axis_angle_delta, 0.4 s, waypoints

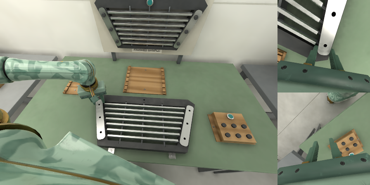R 340 -388 152, 0 0 -100, 10 100 0, 32. L 335 344 53, 1 0 -100, -62 79 -1, 34. Base. Head 23 53. Camera 124 29 545, 56 24 -80, 40 -92 0

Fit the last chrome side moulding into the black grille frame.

right position: 0.0 0.0 0.0
left position: 0.0 0.0 -0.6; rotation: -0.83 0.55 -0.02 0.1; gripper: 0.0
base: 0.0 0.0 0.0
head: -0.1 0.0
